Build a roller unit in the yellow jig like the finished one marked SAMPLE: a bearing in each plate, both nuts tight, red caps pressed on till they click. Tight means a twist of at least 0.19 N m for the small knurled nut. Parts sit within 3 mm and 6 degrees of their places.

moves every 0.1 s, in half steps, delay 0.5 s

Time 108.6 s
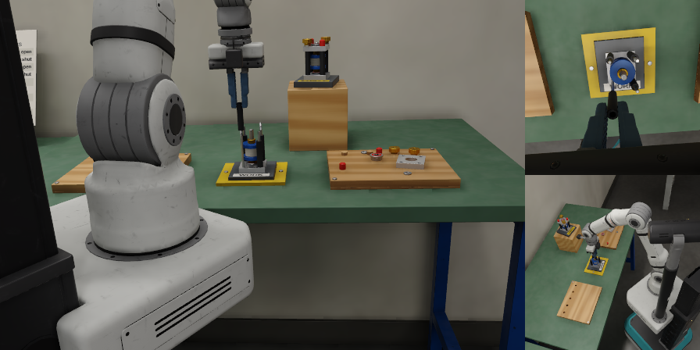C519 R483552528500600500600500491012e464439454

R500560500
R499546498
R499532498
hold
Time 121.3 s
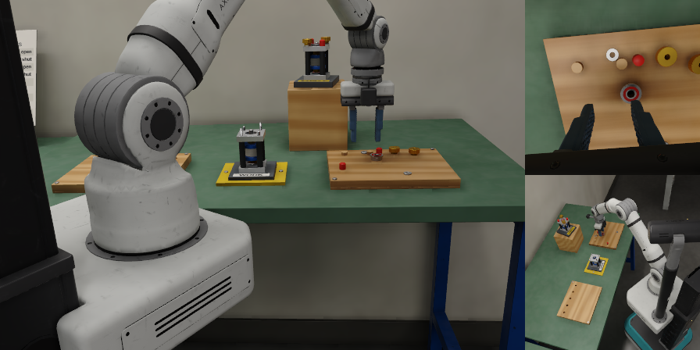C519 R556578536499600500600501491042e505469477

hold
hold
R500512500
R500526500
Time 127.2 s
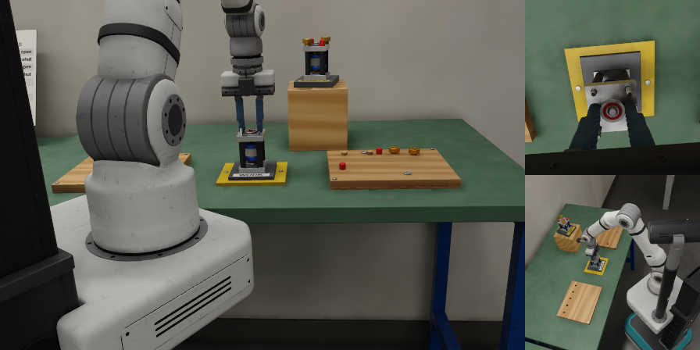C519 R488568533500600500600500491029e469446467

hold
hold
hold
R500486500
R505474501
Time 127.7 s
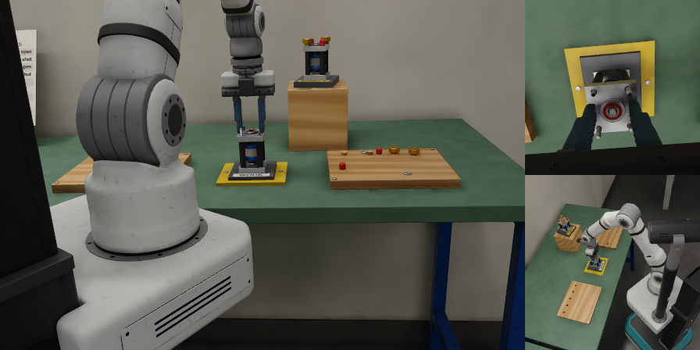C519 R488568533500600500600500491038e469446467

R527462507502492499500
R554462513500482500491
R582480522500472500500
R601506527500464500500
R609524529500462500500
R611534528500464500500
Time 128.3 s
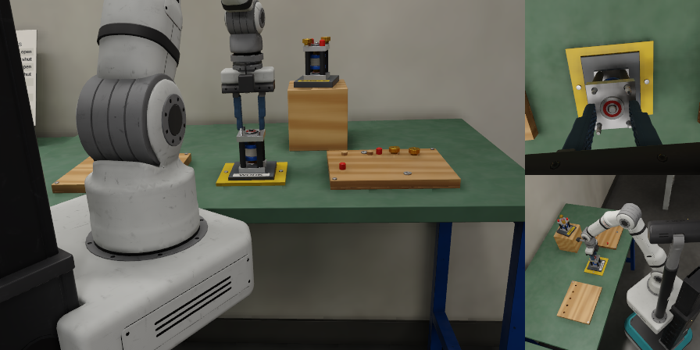C519 R489564533500600501600500491038e469445465

R608538528499464498500
R606542527499464498500
R606546527501464497500
R604548528502464499500
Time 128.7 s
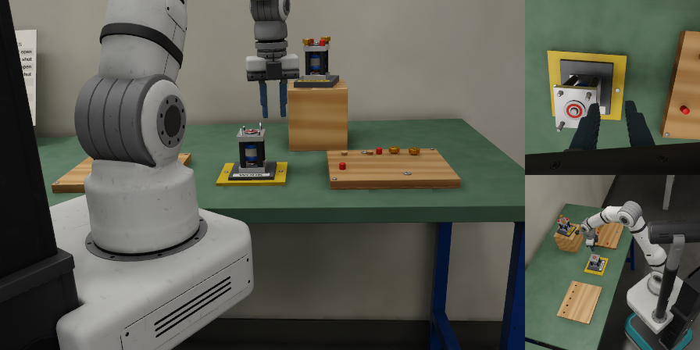C519 R507561538499600501599500514029e479450470

R600548525502466499500
R592544523502470499500
R568534518501478497500
R544522512499484498500
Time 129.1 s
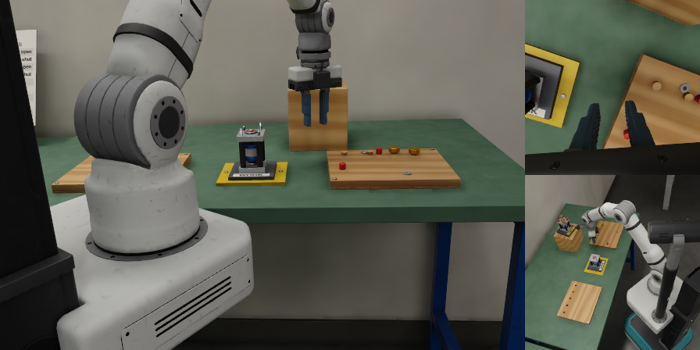C519 R530570544499600500592501539029e492462478

R520510507
hold
R500500500502500499500
hold
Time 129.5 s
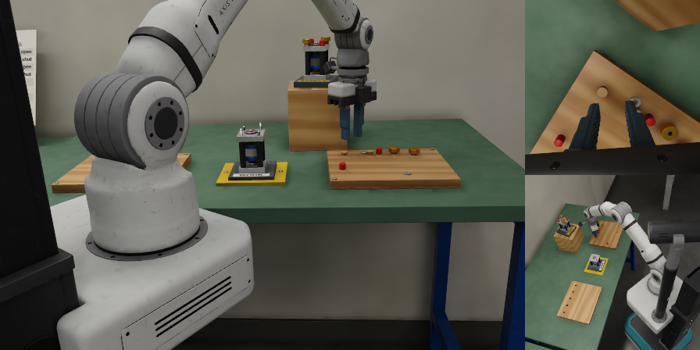C519 R548578549499600501581501558029e502473483

hold
R499512498
R497524499
R499530498
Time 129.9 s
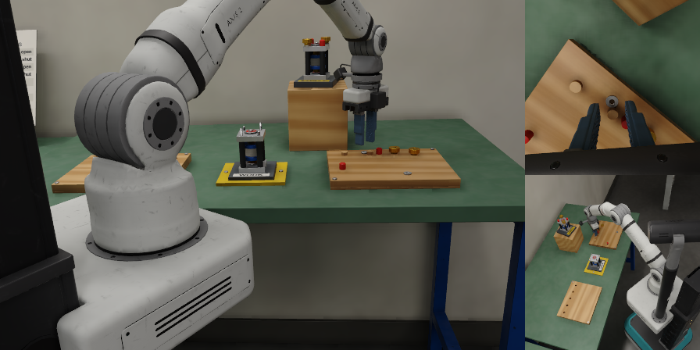C519 R554582551499600500577501564029e506479485

R500526500
R500516500
hold
hold
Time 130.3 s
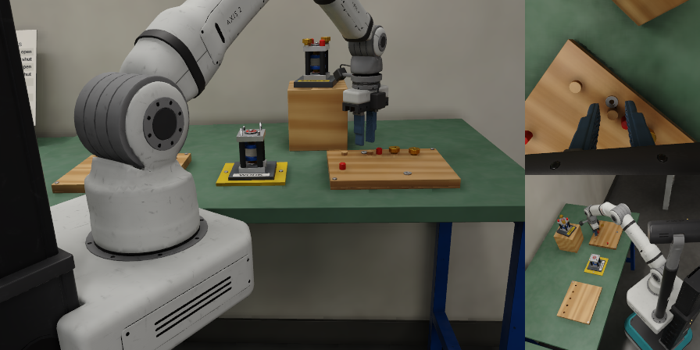C519 R554583550499600500577500564029e506480486

R500500500500500500471
hold
hold
hold
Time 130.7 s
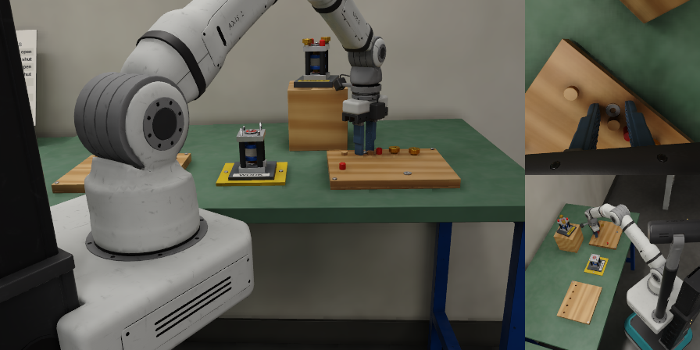C519 R554588550499600500577500564029e507481486

hold
hold
hold
hold
R500486500
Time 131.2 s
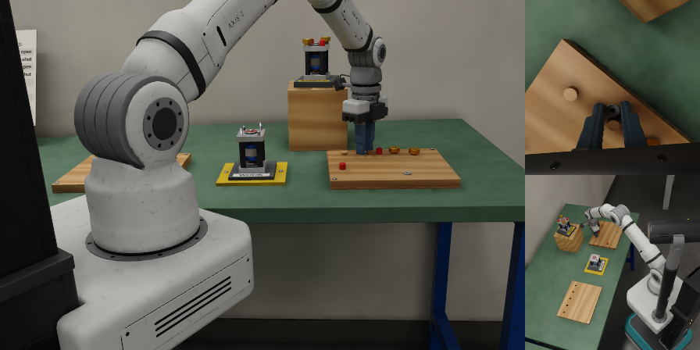C519 R554588551500600500577500564017e507481486

R495468499500502500500
R474444494500514500500
R447430489500526500500
R419426484500540500500
R397436481500550500500
R386448478498554501500
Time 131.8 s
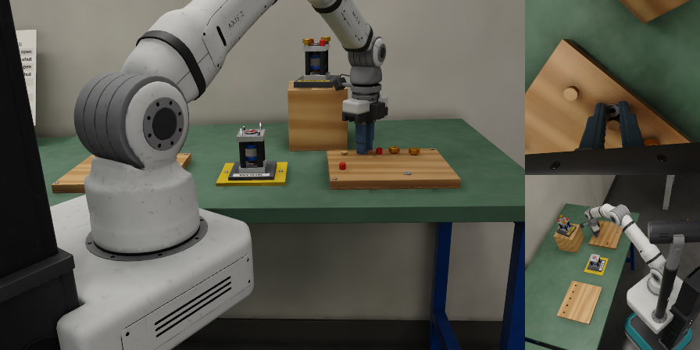C519 R554586551500600500577500564015e506480486

R383456477499556503500
R380460477499558503500
R378464476499560503500
R380470477498560501500
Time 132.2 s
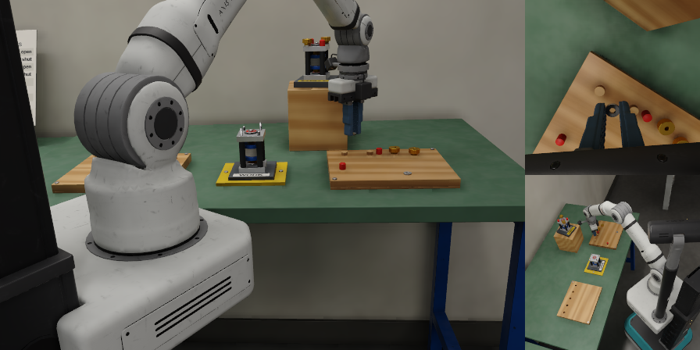C519 R544574549500600501587500549015e498469481

R389474479498556501500
R412482484501542502500
R443490489501528502500
R474496494499514503500
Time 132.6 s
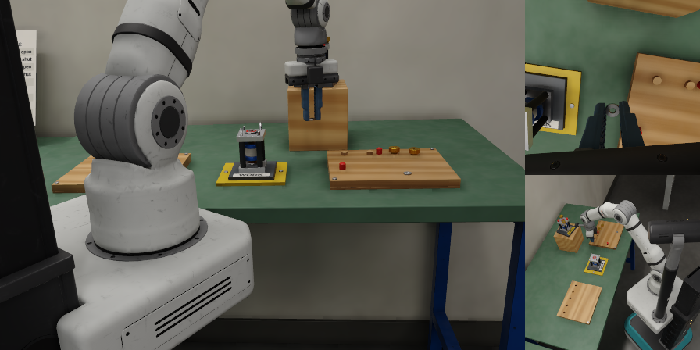C519 R520564544500600501600500510015e484455474

hold
R498500501500500500500
hold
hold
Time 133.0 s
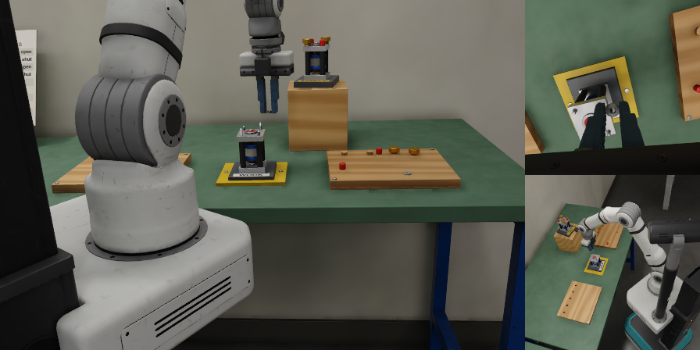C519 R497558539500600501596500471015e471446467

R500516500
R500532500
R500534500
R500526500
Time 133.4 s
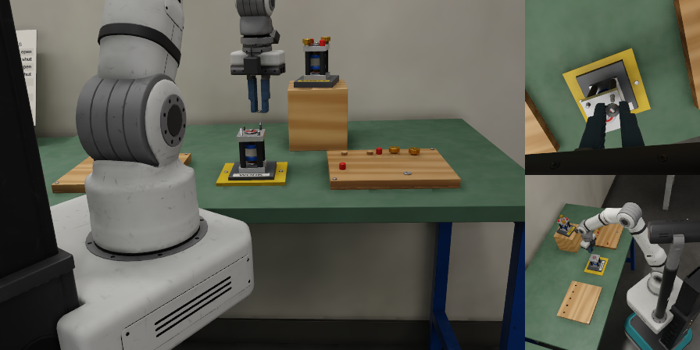C519 R493558539499600500594501465015e470446466

R501518497
R500516500
R500516500
R500514500
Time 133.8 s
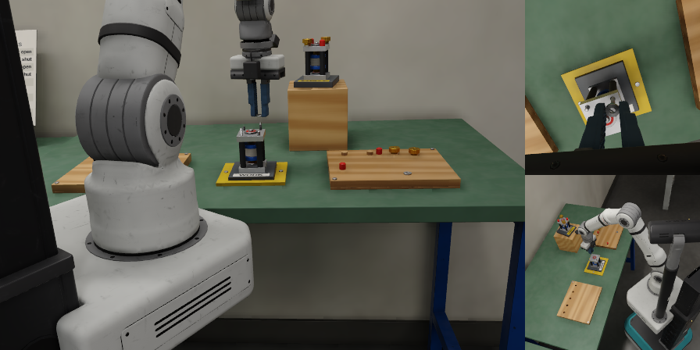C519 R493561539500600501594500465015e470447467

R500508500
hold
hold
hold
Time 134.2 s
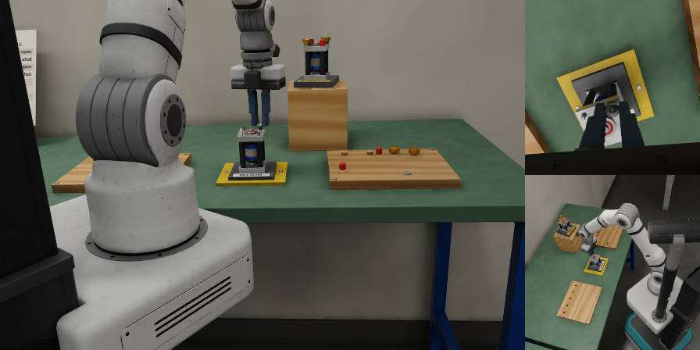C519 R493566539500600501594500465015e471449470

R500500500500500500514
R500500500500500500510
hold
hold
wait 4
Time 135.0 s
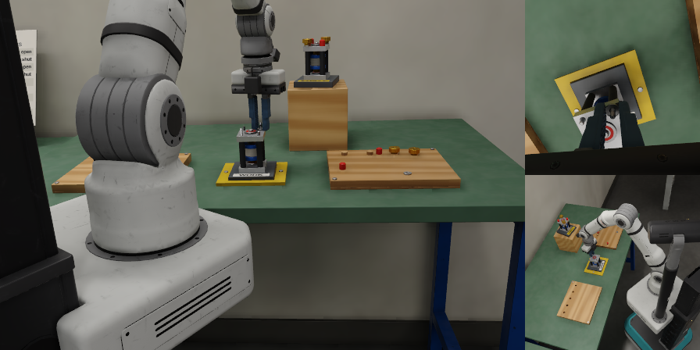C519 R493568539500600501594500465015e472449471

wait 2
R500484500
R503466498
R515442494
R534428487500500500504
R568440474
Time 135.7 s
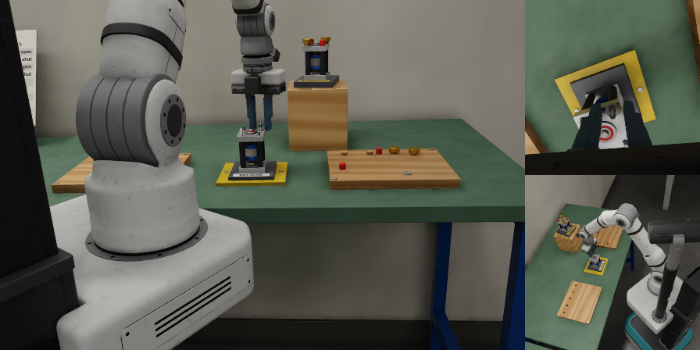C519 R493568539500600501594500465025e472449471

R598466462
R611498457
R614520457
R612536458
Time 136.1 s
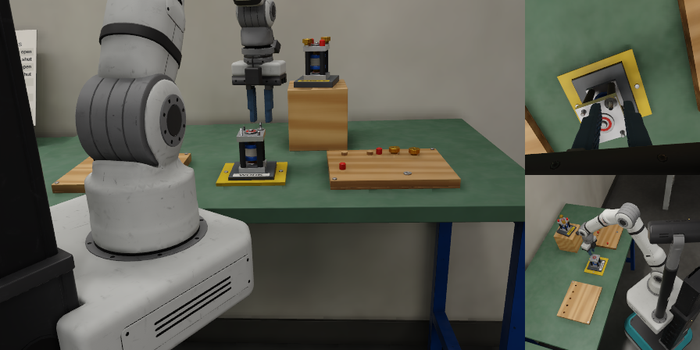C519 R494561538500600501594500465025e471447467

R610546459
R608550459
R605554458
R604558461
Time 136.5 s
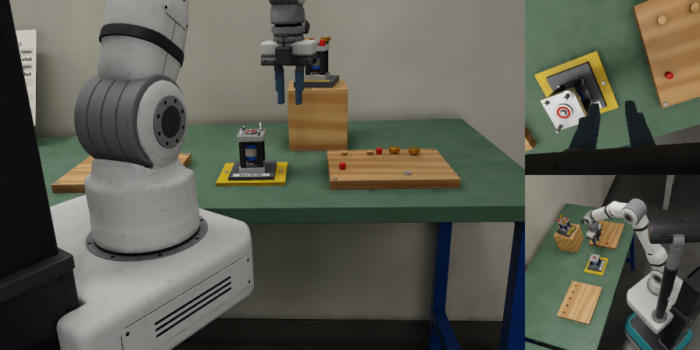C519 R516554530499600501594501465029e480446461

R603560462
R601560463
R593558465
R570546473
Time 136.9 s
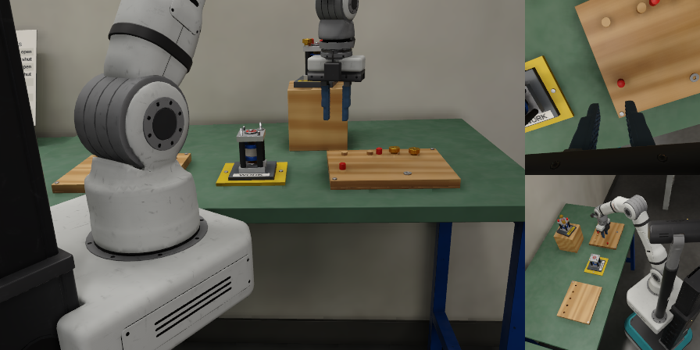C519 R536562523499600501594501465029e490450462

R544530484
R519514493
hold
hold
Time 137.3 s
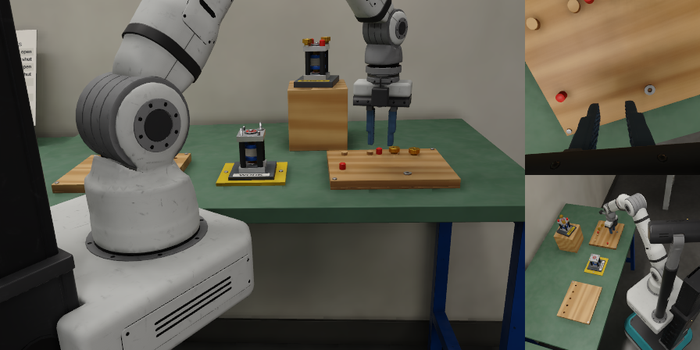C519 R561576513499600501594501465029e508462464

hold
hold
R499514498
R499526498
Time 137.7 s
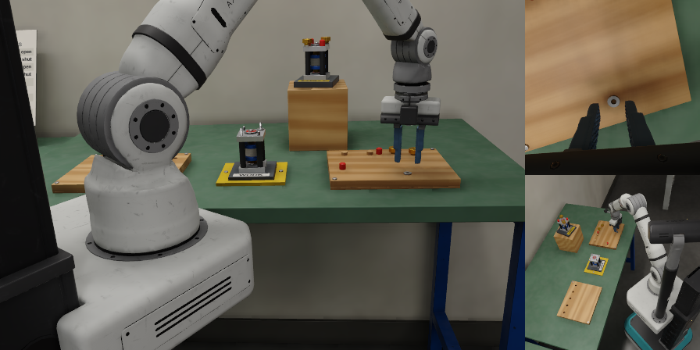C519 R569582510499600501594501465029e513465464

R499530498
R500524500
R500514500
R500506500
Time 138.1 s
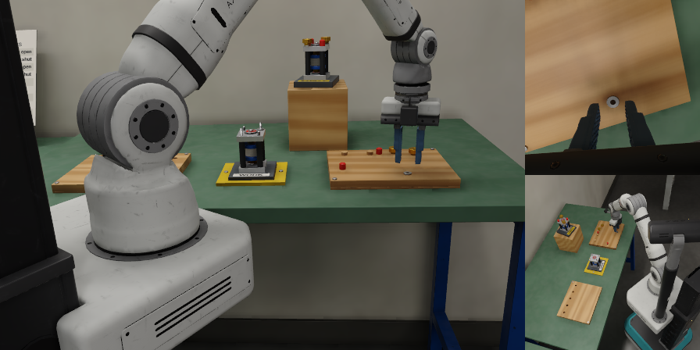C519 R569581510500600501594500465029e512465464

hold
R499500498500500500471
hold
hold
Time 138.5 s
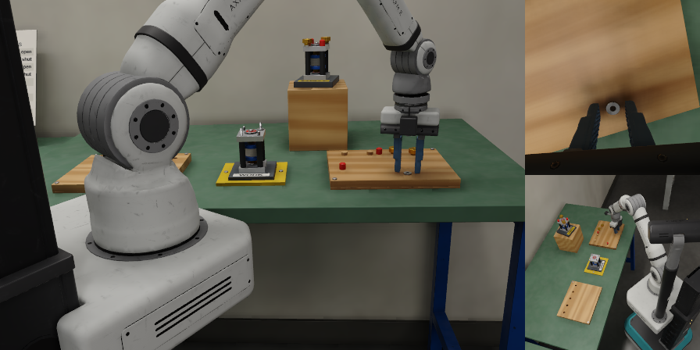C519 R569587510500600501594500465029e514468465

hold
hold
hold
hold
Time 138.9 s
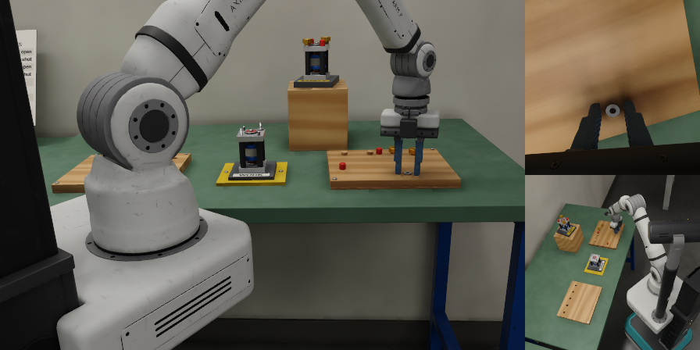C519 R569588510500600501594500465017e514468465

hold
R497486502
R490470503
R465450507
R438438513
R413438518
R398446519
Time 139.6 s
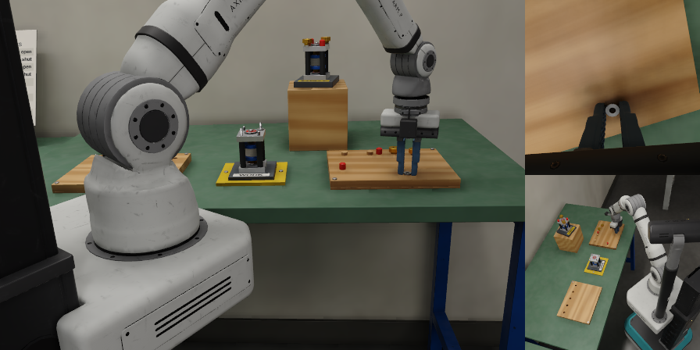C519 R569588510500600501594500465016e514468465

R390454522
R387460524
R384466523
R382470524
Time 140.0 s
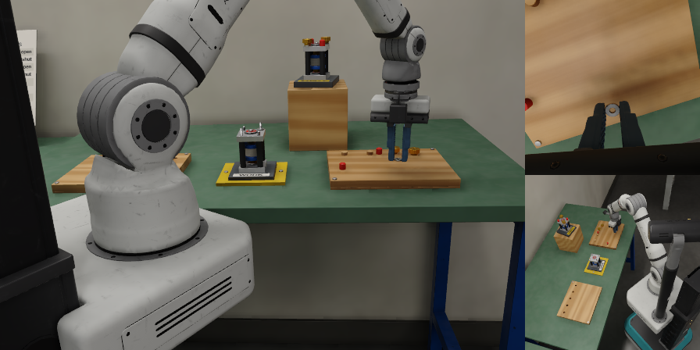C519 R560577512500600501594500465016e504458463

R382472524
R382476524
R382478524
R381480525
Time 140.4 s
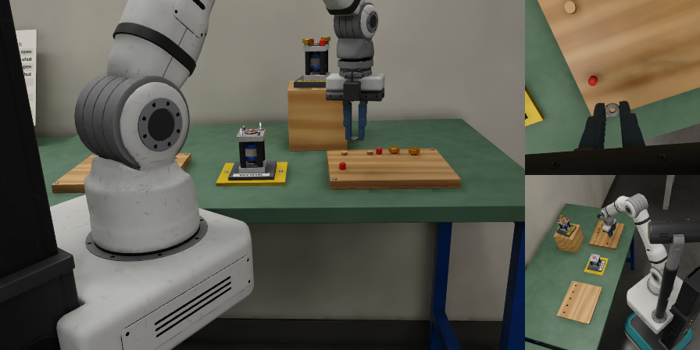C519 R539568516500600501594500465016e492450461

R385482525
R393484522
R418488517
R446492510
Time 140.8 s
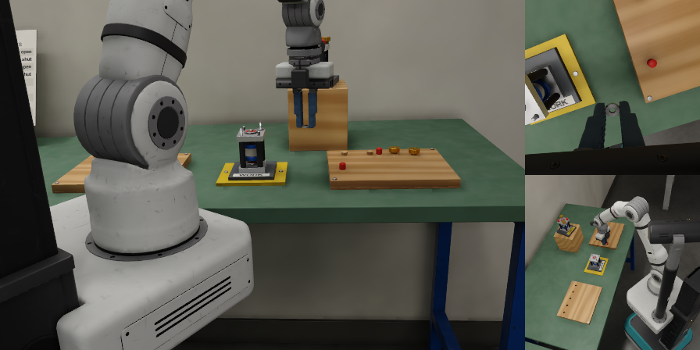C519 R514562521500600501594500465016e478444459

R473498506
hold
hold
hold
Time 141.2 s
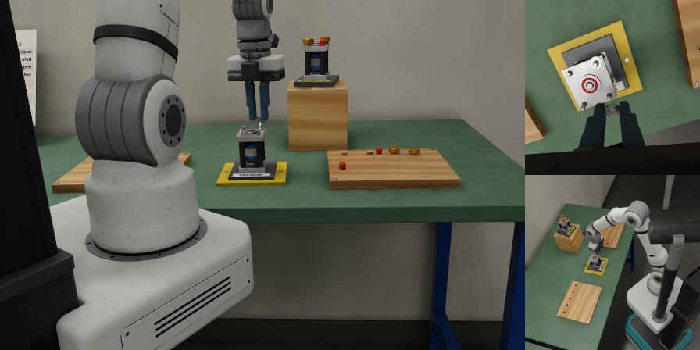C519 R490558526501600501594500465016e467441457

R501516502
R501534502
R500534500
R500524500
